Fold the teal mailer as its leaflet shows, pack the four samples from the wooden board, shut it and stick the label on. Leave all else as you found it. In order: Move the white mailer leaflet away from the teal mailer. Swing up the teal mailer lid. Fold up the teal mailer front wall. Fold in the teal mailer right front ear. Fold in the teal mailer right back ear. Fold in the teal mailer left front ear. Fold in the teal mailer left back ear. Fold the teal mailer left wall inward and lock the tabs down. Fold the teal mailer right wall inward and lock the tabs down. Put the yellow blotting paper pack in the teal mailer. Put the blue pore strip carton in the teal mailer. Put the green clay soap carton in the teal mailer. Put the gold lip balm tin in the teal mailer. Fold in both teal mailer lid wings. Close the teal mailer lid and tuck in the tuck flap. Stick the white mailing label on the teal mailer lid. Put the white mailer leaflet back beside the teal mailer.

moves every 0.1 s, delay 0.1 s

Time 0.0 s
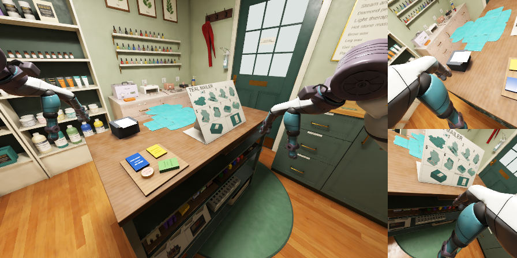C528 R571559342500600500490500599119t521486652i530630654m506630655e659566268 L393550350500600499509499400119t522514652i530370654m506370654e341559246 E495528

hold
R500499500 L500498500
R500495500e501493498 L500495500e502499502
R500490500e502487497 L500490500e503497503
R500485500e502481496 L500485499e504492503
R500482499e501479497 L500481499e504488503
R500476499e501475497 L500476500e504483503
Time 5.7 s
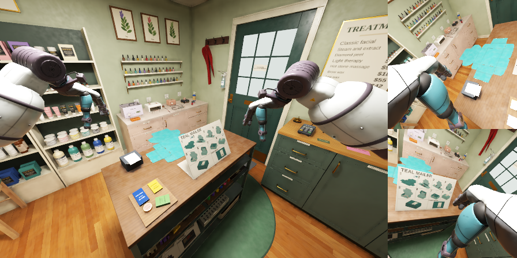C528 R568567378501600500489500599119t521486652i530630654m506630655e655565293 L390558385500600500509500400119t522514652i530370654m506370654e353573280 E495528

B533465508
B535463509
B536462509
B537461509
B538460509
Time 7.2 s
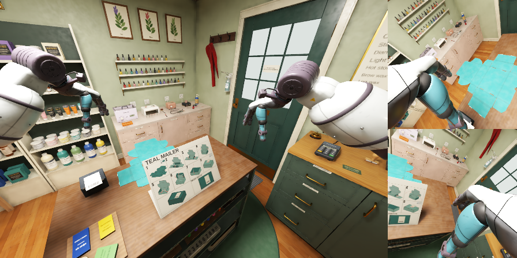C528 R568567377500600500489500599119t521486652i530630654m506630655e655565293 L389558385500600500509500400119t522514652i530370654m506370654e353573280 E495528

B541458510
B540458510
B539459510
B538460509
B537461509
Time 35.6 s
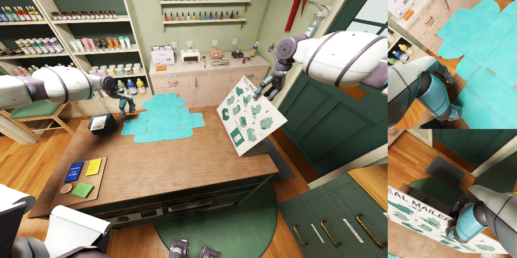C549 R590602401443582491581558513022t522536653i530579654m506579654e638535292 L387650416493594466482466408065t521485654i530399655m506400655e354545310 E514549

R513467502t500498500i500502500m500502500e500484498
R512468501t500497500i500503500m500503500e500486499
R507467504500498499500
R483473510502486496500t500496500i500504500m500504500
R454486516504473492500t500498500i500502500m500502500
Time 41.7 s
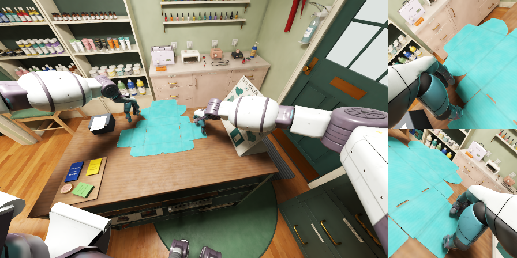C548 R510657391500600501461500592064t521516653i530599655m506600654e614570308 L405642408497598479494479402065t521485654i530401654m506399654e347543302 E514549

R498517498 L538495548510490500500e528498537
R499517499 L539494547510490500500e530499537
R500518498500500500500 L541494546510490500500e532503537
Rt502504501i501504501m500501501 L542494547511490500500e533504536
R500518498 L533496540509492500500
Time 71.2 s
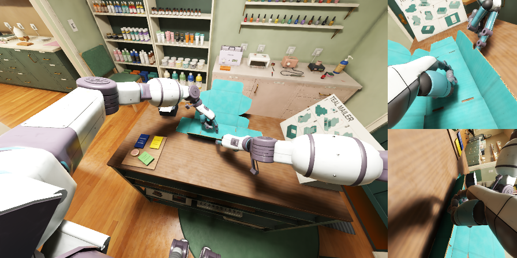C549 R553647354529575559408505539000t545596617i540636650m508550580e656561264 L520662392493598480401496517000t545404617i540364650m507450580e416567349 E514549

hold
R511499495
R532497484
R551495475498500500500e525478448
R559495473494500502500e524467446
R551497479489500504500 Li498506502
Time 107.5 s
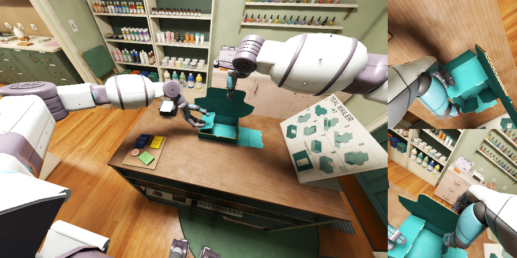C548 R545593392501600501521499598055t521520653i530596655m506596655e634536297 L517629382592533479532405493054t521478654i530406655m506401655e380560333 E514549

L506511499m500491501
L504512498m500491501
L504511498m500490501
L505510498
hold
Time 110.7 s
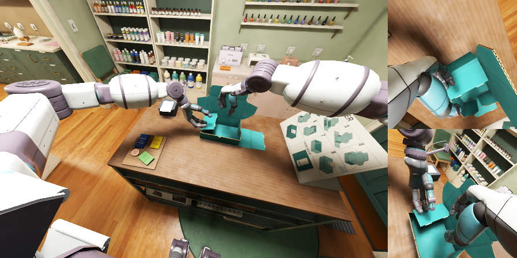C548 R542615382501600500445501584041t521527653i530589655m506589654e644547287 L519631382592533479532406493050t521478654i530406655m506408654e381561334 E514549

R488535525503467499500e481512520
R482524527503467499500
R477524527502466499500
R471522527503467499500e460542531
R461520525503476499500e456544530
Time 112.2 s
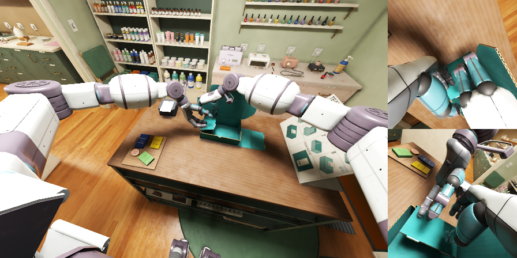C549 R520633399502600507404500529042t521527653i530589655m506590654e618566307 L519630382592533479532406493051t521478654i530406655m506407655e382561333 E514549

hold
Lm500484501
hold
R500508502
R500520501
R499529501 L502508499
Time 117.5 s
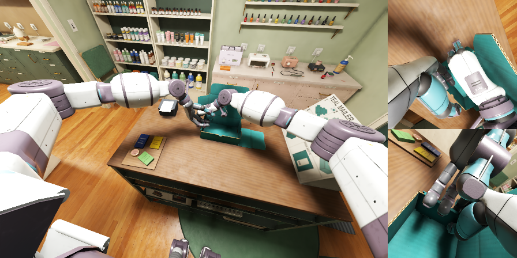C549 R517654399502600507404500529004t521548651i530571653m506573653e612578306 L522627380592531476530405493051t521478654i530406655m505407655e383561334 E514549

Ri499481492m500490496
hold
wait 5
R500499500
hold
hold
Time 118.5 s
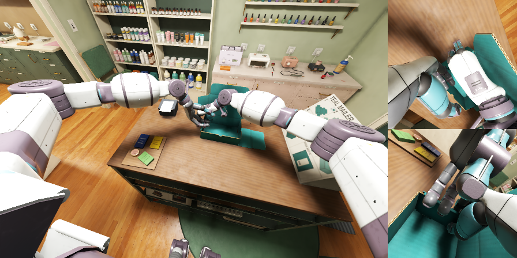C549 R517654399502600507404500529003t521547651i529571653m505573653e612578306 L522627380592531476530405493051t521478654i530406655m505407655e383561334 E514549

hold
L500505500
L500510499
L500512499
L500510500
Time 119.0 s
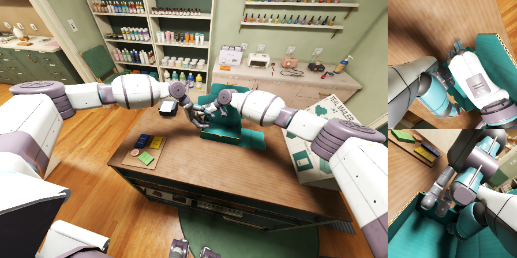C549 R517654399502600507404500529004t521547651i529571653m505572653e612578306 L522630379592531476530405493050t521478654i530406655m505409654e383563334 E514549

L500511500
L501513500m501495501
L501512500m501491502e501502500
Lm501486503
Lm500482503
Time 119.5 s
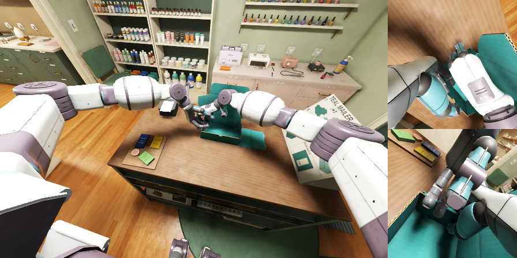C548 R518655400502600507404500529004t521547652i529570653m505572653e612578307 L522633380591533476532405493044t521478654i530406655m506419652e384563335 E514549

L502508499501500498500m500479503
Lm500477503
Lm500474503
Lm500472503
Rt503525490m501490495 Lm500471503
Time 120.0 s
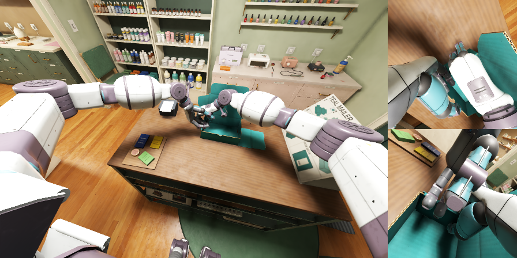C548 R517655400502600507404500529004t521547652i529570653m505572653e612578307 L522632380591534476533406492046t521478654i530406655m506417653e384562336 E514549

Lm500470502
Lm500469502
Lm500468501
Lm501468501
Lm501467501
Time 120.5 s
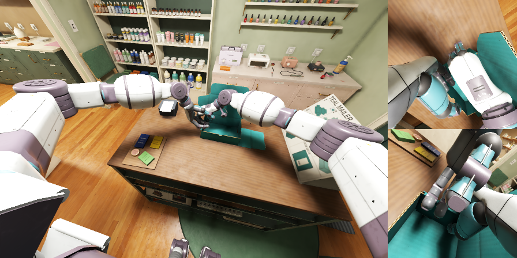C548 R517655400502600507404500529004t521547652i529570653m506572653e612578307 L522632381591534477533406492048t521478654i530406655m506412654e385562336 E514549

Lm501467501
Lm501466501
Lm501466500
Lm501466500
hold
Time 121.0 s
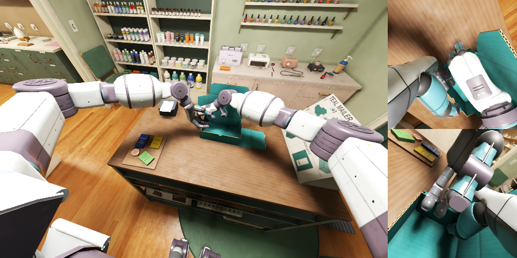C548 R517655400502600507404500529004t521547652i529570653m506572653e612578307 L522631381591535477534406493049t521478654i530406655m506409654e385561336 E514549

Lm501466500
hold
Rt502518493i500487495m501493496 Lm501466499
Rt500505498i500496499m500498499
Rt500499500i500501500m500501500
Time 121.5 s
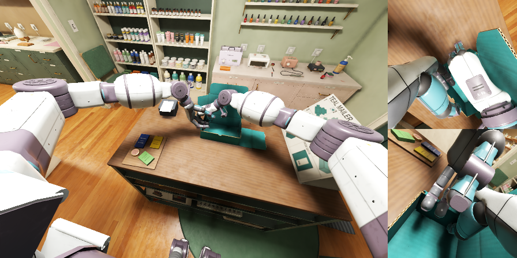C548 R517655400502600507404500529004t521546652i529571653m506572653e612578307 L522631381591535477534406493051t521478654i530406655m506407655e385561336 E514549

hold
Rm500501500
Rt500499500i500500499 Lm500470499
Rt500497500i500502500m500503500 Lm500471499
Rt501490500i500508500m500508500
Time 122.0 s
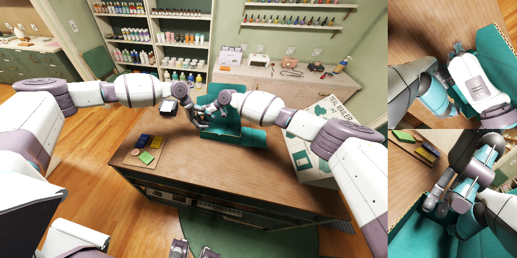C548 R517654400502600507404500529010t520544652i529574653m506575653e612578307 L522631381591536477535407492052t521478654i530406655m506405655e385561337 E514549

Rt501490501i501511501m500509501 Lm500472500
Ri501508501m500506501
Ri501502501m500501501 Lm500473500
Lm500474499
hold
Lm500475499
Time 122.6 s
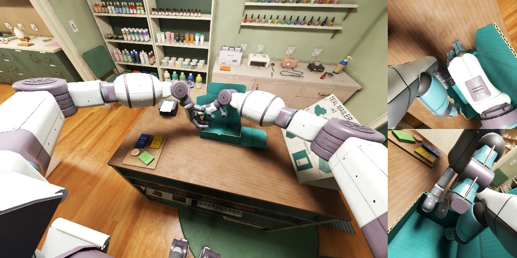C548 R517654400502600507404500529027t521534653i530582655m506582654e612578307 L522631381590536477535407492052t521478654i530406655m506405655e385561337 E514549

R500499502 Lm500475500
R500487502e505489502 Lm500476500
R500474501
R500466501 Lm501476500
R500466500 L500512499t500497500i500503500m500490501
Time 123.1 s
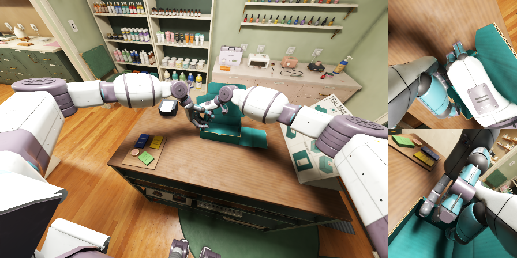C548 R517645399502600508404500529027t521534653i530582655m506582654e615573308 L522631381590536477535407492052t521478654i530406655m506405655e385561336 E514549

R499467501 L499502500t500499500i500501500m500497500
R504468498499503500500t500497500i500502500m500502500e511479499 L498491500501502495500t501492499i500505499m500502499
R522472485497513500500i500503500m500503500e530474485 L500483499505507498500t501481496i500512497m500506498
R543475470496524499500i500502500m500502500e547470468 L502479496510513502500t501480496i500513498m500509499
R555480460494530499500t500496500i500504500m500504500e553474458 L507488492513518506500t502475493i499516496m500511498
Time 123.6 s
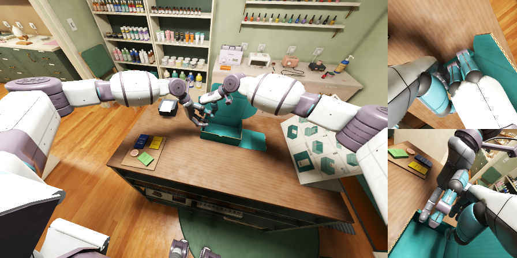C549 R525629392504600504410502544032t521532653i530584655m506585654e627561300 L522625378588537471533407483026t522461651i530418653m506411653e384558334 E514549

R557483458494532499500t501498500i500502500m500502500e549477456 L511497490515520509500t499509502i500495502m500498501
R555486460493533499500t500495500i500505500m500505500e545481455 L511505492516521510500t499512504i500494502m500499501
R552487462492535500500t500498500i500502500m500501500e540483456 L508504495517522510500i500493503m500501502
R547491462490539500500t500495500i500504500m500504500 L507503495516522510500t500500501i500501500m500502500
R543497459488542500500t500498500i500501500m500501500 L508503493516522511500t501487497i500509498m500505499
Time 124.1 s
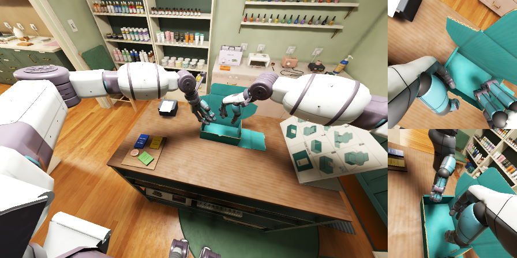C549 R552620372503599490451510587041t521527653i530589655m506589654e649551278 L525625375567560456534423446030t522466653i530417654m506414654e392552341 E514549

R539499459487544500500t500495500i500504500m500505500 L510502492517521510500t500501500i500500501m500502500e521486511
R538501461487544501500t500498500i500502500m500502500 L510502492517521510500i500498501
R536503462487544501500t500495500i500505500m500505500e513495476 L509503491517521510500
R536505462486544501500t500499500i500501500m500501500e512496477 L509504491516522511500
R536503463486544501500t500496500i500504500m500504500e512496477 L508503492517522511500
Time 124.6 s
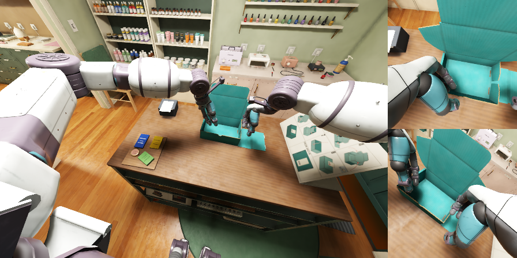C549 R570620352486595473523530593052t521522653i530594655m506594654e658549264 L528626371537582457519448416029t521466653i530417655m506416654e401546346 E514549

R536504464486544502500t500493500i500506500m500506500e511498476 L509503491517522510500
R533510469487543506500i500507500m500507500e511503474 L509504489517521510500
R529516478488543511500e510507473 L510503488516521510500
R524523489490541516500 L509505489516521510500
R520527497492540519500 L509510490516520510500
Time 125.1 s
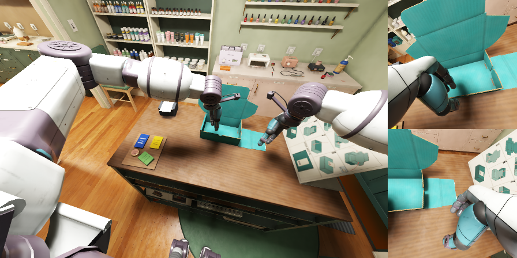C549 R585624339452585478571553546065t521515653i530601655m506601654e664551249 L531628367508597475490476403030t521467653i530417655m506416654e411540350 E514549

R517530499493540521500 L507519492513516508500e519500506
R516530499493540521500 L505526495508511505500e515506504
R516529498494540521500 L502530498504506502500e510512502
R514526498495537519500 L500528501501502501500
R509518498497524512500 L499519500
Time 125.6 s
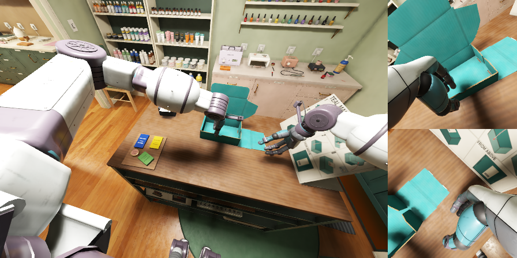C549 R591637340422561515560580491066t521515653i530601655m506602654e667557234 L533639366497599488475488404030t521467653i530417655m506416654e418543352 E514549

L500507500
hold
hold
hold
hold
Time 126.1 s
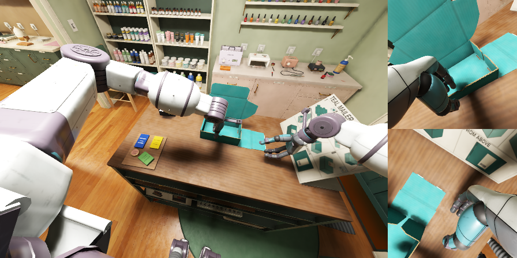C549 R592639340421558521556582486066t521515653i530601655m506602654e668558232 L533641366497599488475488404030t521467653i530417655m506416654e418544352 E514549

R501510501 L502512502501501500500t500499500i500502500m500502500
R501519503500501500500 L502524503t500497500m500501500
R501526504 L501533503t501487497i500509498m500504499
R501522505 L501528504t500498500i500503500m500502500e504515500
R502514503500501500500 L500518502t500498500i500502500m500501500e503508500
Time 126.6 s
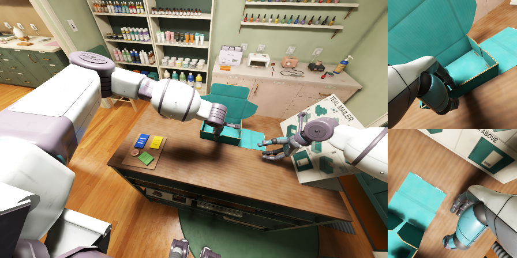C549 R592647342421558521556582485066t521515653i530601655m506602654e667561233 L534651367496599489474488404017t522459652i530424654m506420654e420551352 E514549

Lt501490498i500507498m500504499e501503500
L500501499t500501501i500499500m500502500
Lt500497499i500503499m500502499
Lt499506502i500496502m500499501
Lt499500501i500502501m500503501
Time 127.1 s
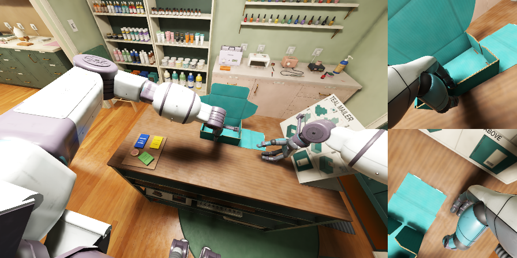C549 R593648342421557522555582485066t521515653i530601655m506602654e667562234 L534653367497599489474489404014t522458652i530425654m506422654e421552352 E514549

L500501500
Lt500496500i500505500m500505500
Lt500496500i500505500m500506500
R499500500 Lt500496500i500505500m500505500
Lt500496500i500505500m500505500
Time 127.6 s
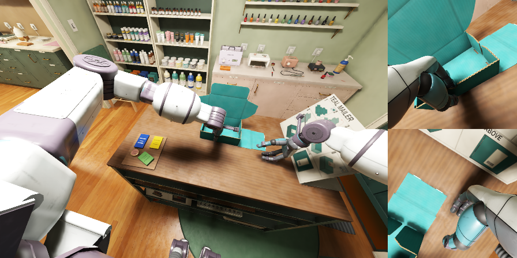C549 R592648342421557522555582485066t521515653i530601655m506602654e667562234 L534653367497599489474489404006t521455653i530430655m506429655e420552352 E514549

Lt500496500i500501500m500506500
Lt500496500i500499500m500506500
Lt501493497i500507497m500502498
Lt502480492i499515494m500506496
Lt504469486i499522491m501510494
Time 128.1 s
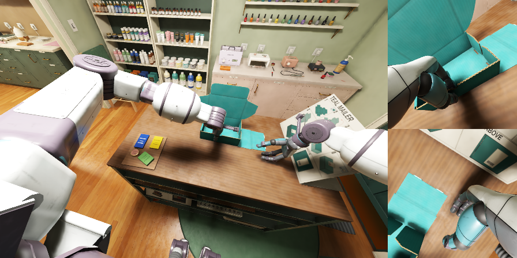C549 R592648342421557522555582485066t521515653i530601655m506602654e666562234 L534653367497599489474488404000t522452653i530433654m506432654e420552352 E514549

Lt504469486
Lm501510495
Li500520491
hold
hold
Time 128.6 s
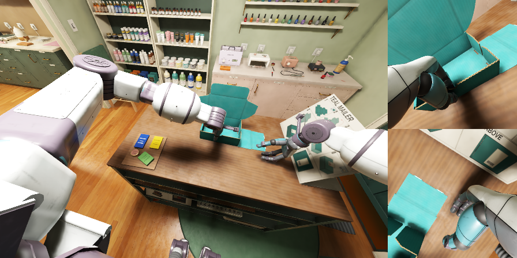C549 R592648342421557522555582485066t521515653i530601655m506602654e666562234 L534653367497599489474489404000t520451652i525434654m506433654e420552352 E514549

hold
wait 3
L502487509489500503500
R501500502 L504473518478500506500
R503500516e497499512 L508462525473500507500e518470505
R506503530e494502523 L508467521473501507500e523480505
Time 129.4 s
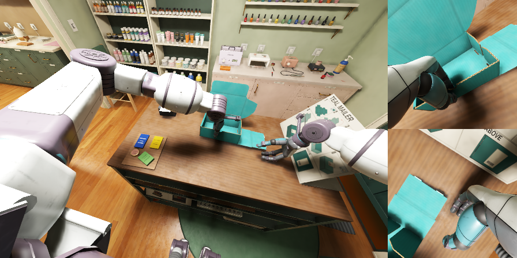C549 R593648344421557522555582485066t521515653i530601655m506602654e666562236 L535645372491594467476466409000t520451652i525434654m506433654e424545354 E514549

R507503538e492505529 L506478514482501505500e517490504
R508502536e492505527 L502492505493501502500e506497502
R504499524 L497511491510500498500i503521490
L494523482522500494500
L492532474528500492500
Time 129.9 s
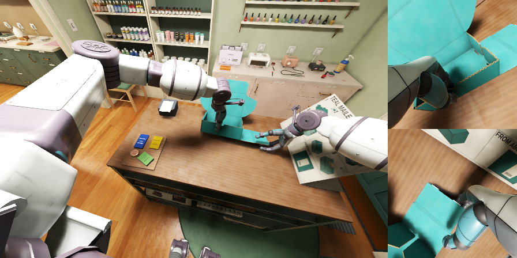C549 R595649358421557521555582485066t521515653i530601655m506602654e663563246 L535644371490593466475464410000t523452653i533435654m506434654e424543353 E514549

R500499498t501502500m500499500 L493532475528500492500i496518492m500508496
R498495503t501503500i500499500 L497526483519501494500
R494489507t501508500i500496500m500498500 L500520493508501497500
R491478512t501517498i500489499m500495499 L500511500
R488470515t501522497i500486498m500493498
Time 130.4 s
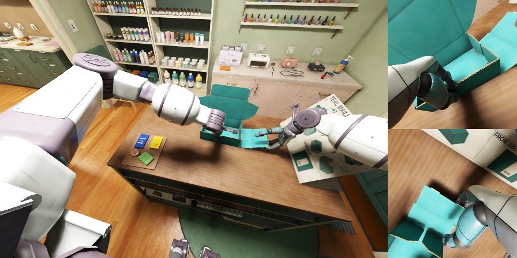C549 R593644360421557522555582485055t522523653i530598655m506600654e663563248 L534653367498600492473492404000t523452653i533435654m506434653e420551352 E514549

R484468516t501523495i500484497m500492498
R479469515500500500500t501514497i500489498
R475473514t499484503i500505502m500499502 L499508500498500501500e503500501
R472476512i500509503 L500508501496500501500i496520491m501508496e504498501
R471482511i500510502 L500508502495500501500
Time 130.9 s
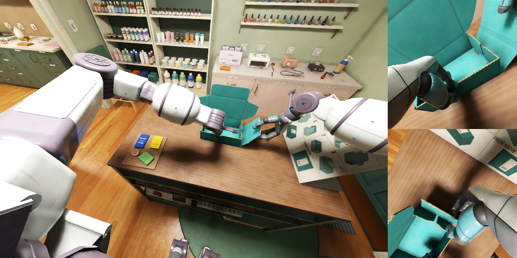C548 R583630367421558522556582484043t522529652i530592655m506593654e660560257 L534654367497599490473490404000t523452653i533435654m506434653e421550353 E514549

R472486510i500505501e493495518 L500507502495500501500
R475491509i500501500e494496516 L500507503496500502500
R480494507i500498499 L501507503496500502500
R488497504i500497499
Rm500498499
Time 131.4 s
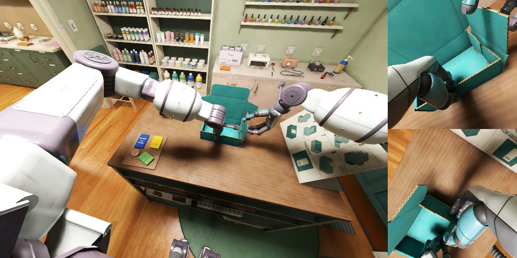C549 R571625369421558522556582484051t521523653i530594655m506594655e657558264 L534654367496599484474484405000t524453653i533436654m507435653e422549353 E514549

hold
hold
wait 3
R500501502m501499500
hold
hold
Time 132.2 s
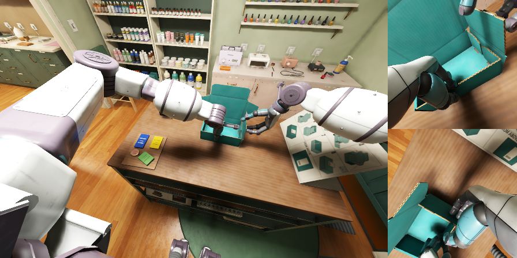C548 R571625370421558522556582485050t521522653i530594655m506593654e657558264 L534654368496599484474484405000t524452653i533435654m507435653e422549353 E514549

hold
R493497502m500500501
R486495503500499501500
R483498503501499503500m499500500
R484504502502499506500
R488510500503500510500
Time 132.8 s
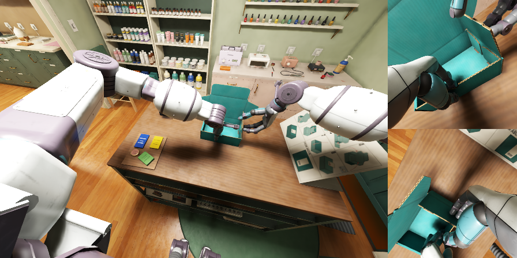C549 R567624370420556522554583486050t521522653i530594655m506593655e656560265 L534654368496599484474484405000t524452653i533435654m507435653e422549353 E514549

R491512500503500513500
R494514499504500515500i500499500
R495513499504500515500
R496512499503500512500
R496510501502500508500
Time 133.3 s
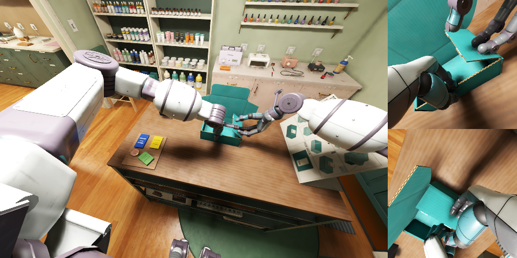C548 R562629370410536524535593491049t521522653i530592654m506592654e657568259 L534654368496599484474484405000t524452653i533435654m507435653e422549353 E514549

R494508502m500503501
R494507502
R496505502m500505501
Rm500506501
R499504501m500507501
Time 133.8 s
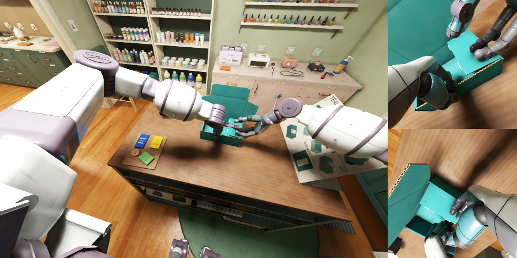C548 R561630370408532524531595492048t521522653i530593655m506589654e657570259 L534654368496599484474484405000t524452653i534435654m507435653e422549353 E514549

Rm500508502
hold
Rm500509502
Rm500509501
Rm500509501 Lt501474489i496516492m500506497
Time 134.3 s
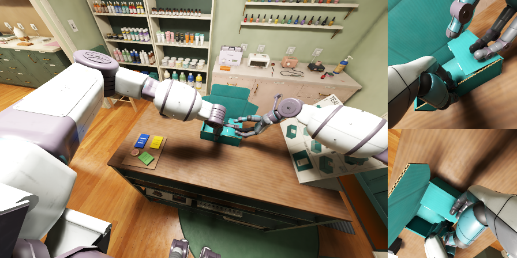C548 R561630370408532524531595492049t521522653i530593655m506591655e657570260 L534654368496599484474484405000t524452653i534435654m507435653e422549353 E514549

Rm500510501 L500505500t500490497i498506498m500503499
L500502499t500501500i500499500m500499500
hold
Rm500510501 L500501500t500499500i500501500m500501500
L500494500499500500500t500499500i500501500m500501500
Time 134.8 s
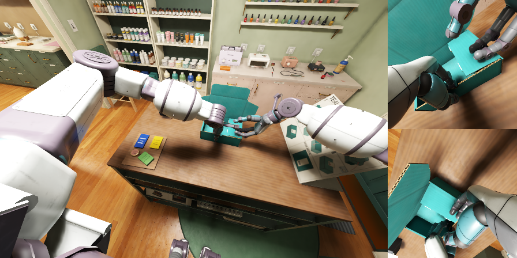C549 R560630370408532524531595491049t521522653i530593655m506592655e657569259 L534653367495599484474483405001t524454653i534433655m507433653e422549353 E514549

Rm500510501 L500486500t500501500i500500499m500499500
L500480500t500505499i501495499m500495499
Rm500510500 L500479500t499501499i499497499m500498499e497485500
L500479500t499503500i500493500m500496500e498484500
L500479501t499502500i498495500m500496501
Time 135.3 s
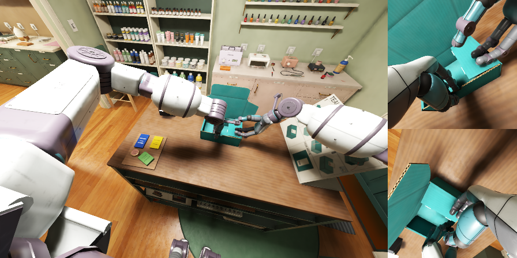C549 R560630370408532524531595492050t521522653i530593655m506593654e657569259 L534645367496599484474483405007t523457653i534429654m507430653e420543353 E514549

Rm500509501 L501479501t499506500i498493500m499493501
L501479501500502500500t499509501i497492501m499491501
L505479508502515498500t499511501i498490501m499489501e491485497
L510477518504531496500t499512500i499489500m500488500e484482495
L513475525506541495500t500508500e482482494
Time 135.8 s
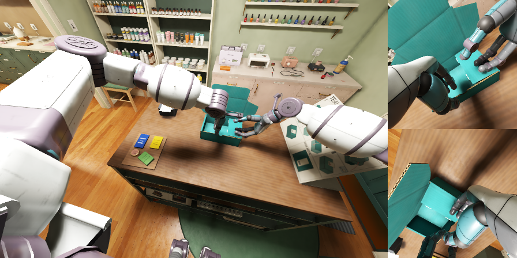C549 R560630370408532524531595492050t521523653i530593655m506593654e656569259 L535634369495599486462486409030t522468654i530417655m506417655e416536352 E514549

Rm500509502 L513477525506543494500t500504500e484484495
L514482522505539495500e493481497
L515487519505534495500e503480499
L516491517504530496500
L518498515503528497500
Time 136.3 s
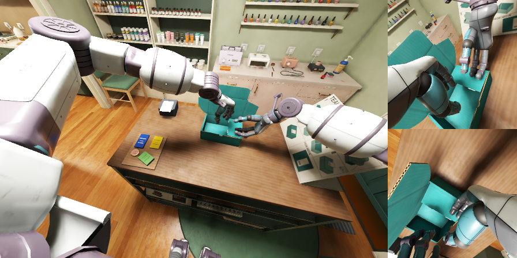C549 R560630370408532524531595492050t521523653i530593655m506594655e657569259 L542625380497600499412497452042t521474653i530411654m506411654e415527350 E514549

Rm501508500 L520505513503527498500
L522509511503527499500
L527512510503528500500e521549507
Rm500508501 L534516510503531500500e529567507
L540520506502529500500e539566505
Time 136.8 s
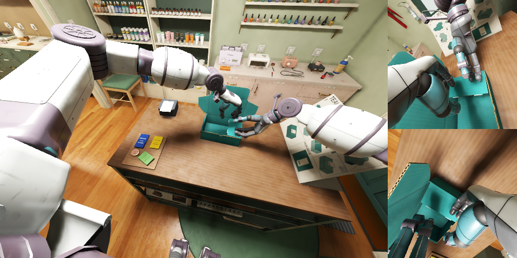C548 R560630370408532524531595492050t521523653i530593655m506593654e657570260 L553627386500600505400500498042t521474653i530411654m506411654e425544354 E514549

L547521499502520500500e548543504
L545516494502510500500e544521502
L528509494501503500500e526507501
L509504498
hold
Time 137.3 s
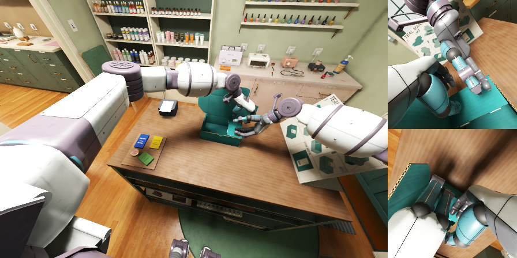C549 R560630370408532524531595491050t521523653i530593655m506593655e656569259 L571634385501600507403500523042t521473653i530411654m506411654e441556355 E514549

Rm500509501
hold
hold
hold
L501501501
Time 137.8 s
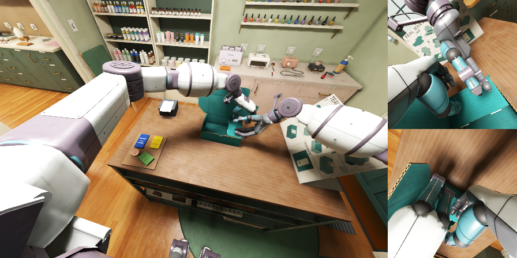C549 R560630370408532524531595492050t521523653i530593655m506593655e656569259 L571634385502600507403500522042t521473653i530411654m506411654e441556355 E514549

hold
hold
L502514501
L503526501
Rm501508501 L502532501
